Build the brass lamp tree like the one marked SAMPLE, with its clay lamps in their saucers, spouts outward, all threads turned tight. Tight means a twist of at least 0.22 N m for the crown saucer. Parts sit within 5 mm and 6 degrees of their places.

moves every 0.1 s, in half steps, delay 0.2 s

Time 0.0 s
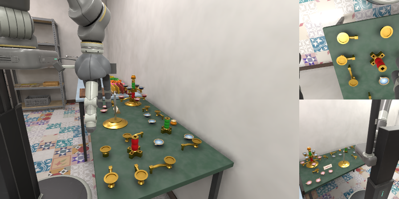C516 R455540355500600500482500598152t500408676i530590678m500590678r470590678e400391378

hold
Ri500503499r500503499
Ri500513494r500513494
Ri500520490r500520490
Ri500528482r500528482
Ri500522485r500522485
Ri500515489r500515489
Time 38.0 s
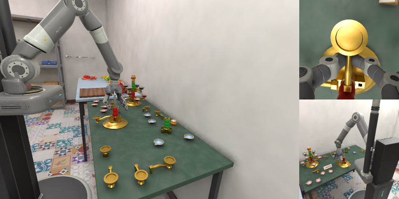C516 R434587494491600500588508546005t500484675i530601675m500512677r470596676e405439446

R500502500500504500500
R500508500
R498512499498502499500
R500514500
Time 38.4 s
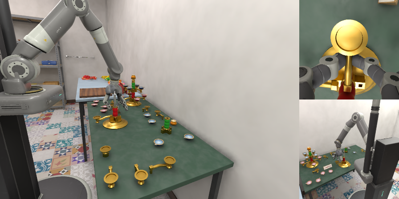C516 R434587494491600500589508544005t500484675i530601675m500512677r470596676e405439446

R500516500
R500520500
R500518500
R500512500
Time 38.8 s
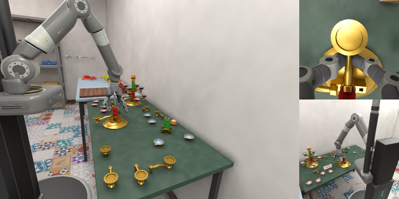C516 R434591494491600499589508544005t500484675i530601675m500512677r470596676e406441448

R501506498
R501504498
hold
hold
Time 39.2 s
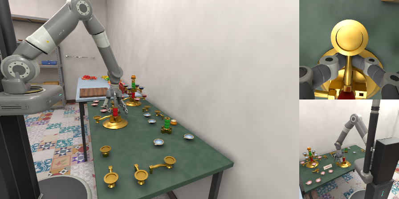C516 R434594494491600499589508544005t500484675i530601675m500512677r470596676e408443449

hold
Rt500512495i500504498m500481491r500499500
Rt500499500i500501500m500499500r500501500
Rt500498500m500501500r500501500
Rt500497500m500502500
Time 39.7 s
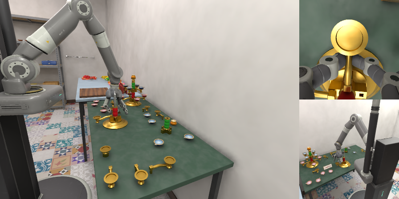C516 R434594494491600499589508544005t500484675i530602674m500513677r470595676e408443450

Rt500497499m500503499r500499500
Rt500492500i500508495m500509500r500507496
Rt500491500i500516489m500511500r500515491
Rt500494501i500513491m500508501r500521487
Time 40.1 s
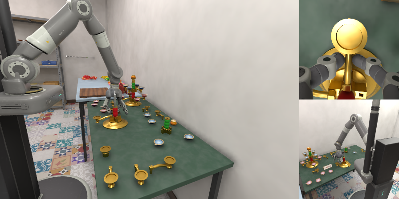C516 R434594494491600500589508544012t500480675i530600675m500516677r470596676e408443449

Rt500497501i500516488
Rt500499501i500512491r500514490
Ri500510492m500501500r500509493
Ri500506495
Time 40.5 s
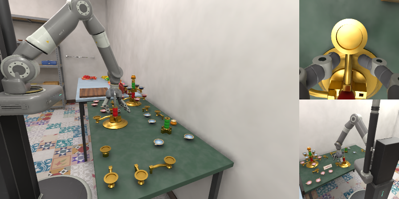C516 R434594494491600500589508544028t500473675i530611668m500525678r470616664e408443449

Ri500505496r500503497
R500498500i500505496
R500484500i500506495r500502498
R500458500i500505496r500504496
